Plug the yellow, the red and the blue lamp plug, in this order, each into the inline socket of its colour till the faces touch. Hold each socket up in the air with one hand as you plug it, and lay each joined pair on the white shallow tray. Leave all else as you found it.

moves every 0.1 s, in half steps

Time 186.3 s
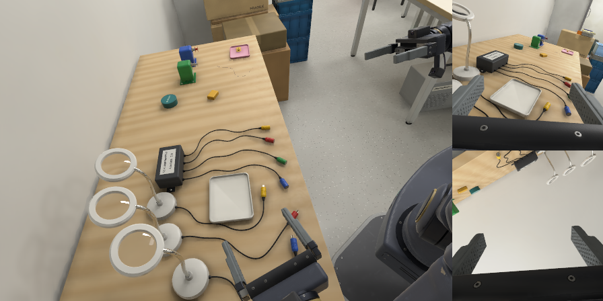C548 R588600406402507481515460409110e681534383 L497610299462507592591486539110e553539268

R502500500 L502498500
R492502499 L503502506
R479506496 L504506518498502500500
R455514493503500496500 L504510530490508501500
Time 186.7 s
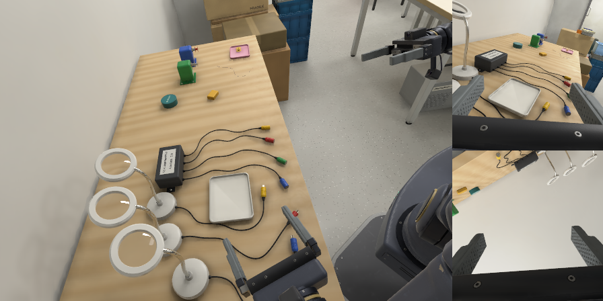C548 R585601405402507481514460409110e680535385 L498611301463508592592486538110e553539268

R426526491509502489500 L507516539482512502500
R408532489514504484500 L510520545476516501500
R404536490516504482485 L510522547474520501485
R402536490518504482500 L510522547474520501500
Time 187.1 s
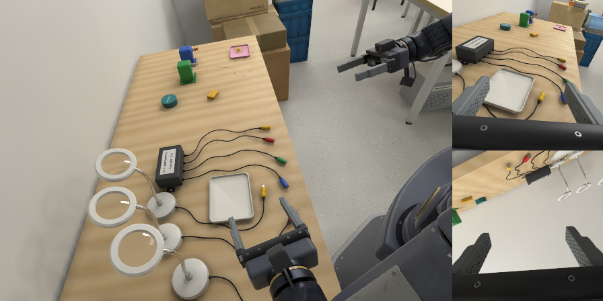C548 R566608403403520484509468406095e671536393 L499615311475524594596493528095e555537271

R402538488518504480484 L512524545474520501484
R404538488518504480500 L512524545472520501500
R402540488520504479484 L512524545472520501483
R400540490520504479500 L512526545472520501500
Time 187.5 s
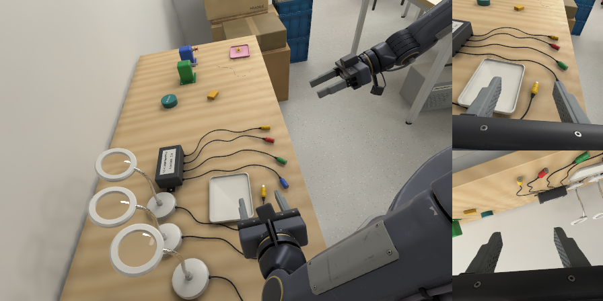C548 R544616400407536490503481402065e655539398 L501621321488542590599498514064e557536274

R404540490518504480483 L511526541472520501482
R406540489518504480500 L511526541472520501500
R406540491518504480491 L511526539474520501492
R406544491518504482500 L509530537474520501500
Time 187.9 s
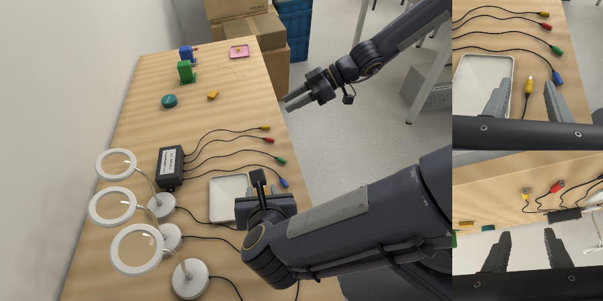C548 R524625398413550498499493400042e635542396 L503627330501559581600500499042e557536274

R410546493516504484500 L508532535476518501500
R433540494511504489500 L507530527482514502500
R458530499505502493500 L506524519488508501500
R480518500 L505516511
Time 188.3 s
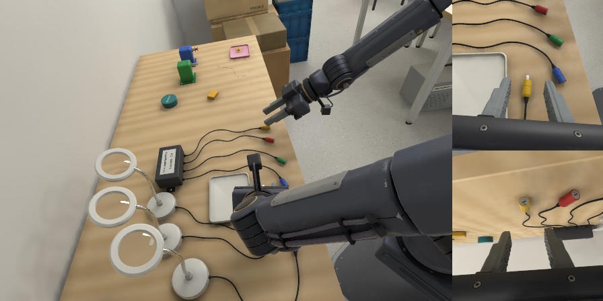C548 R511634397417556502497500400042e618548390 L503634335507568573600500491042e552538273

hold
R502500500 L504500500
hold
hold
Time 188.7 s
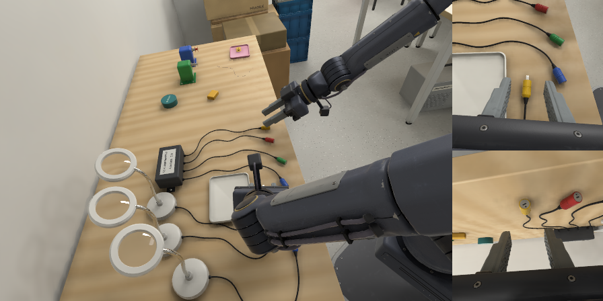C548 R510634397417556502497500400042e617549389 L504634335507568573600500491042e551538273

hold
hold
R504496500 L504496500
hold
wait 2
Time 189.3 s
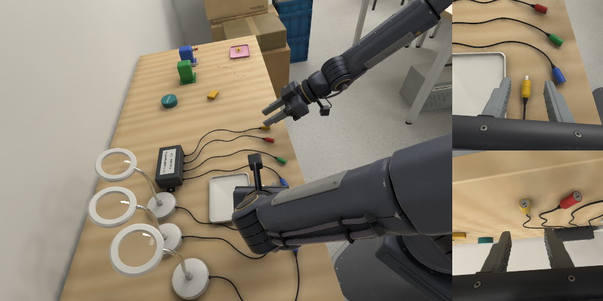C548 R511634397417556502497500400042e617549389 L504634335507568573600500491042e552538273

R498504500502500496496 L502504502500500502496
R496510500501500492487 L503512506500500502487
R494520501500500486500 L503524510
R494526501498500482485 L503530510500500500491
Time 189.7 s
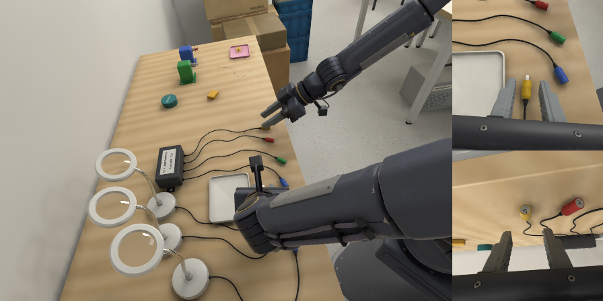C548 R509637397422562503497500400032e616551392 L504638337507568573600500491027e549539273

R496526500498502484500 L503530506
R498524500499500488500 L502524504
R500518498499500494500 L502516502
R502516502 L502510500
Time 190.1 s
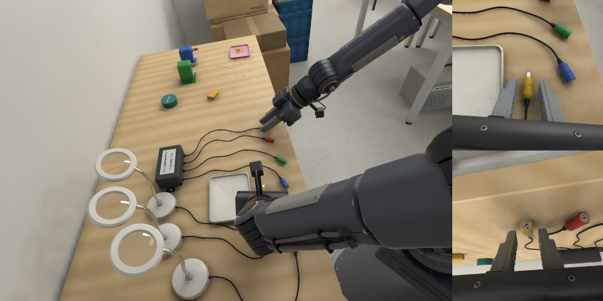C548 R508642397427568503496500400027e614555397 L504643338507568573600500491027e545542272

hold
hold
hold
R502498500502500500473 L502498500500502500473
hold
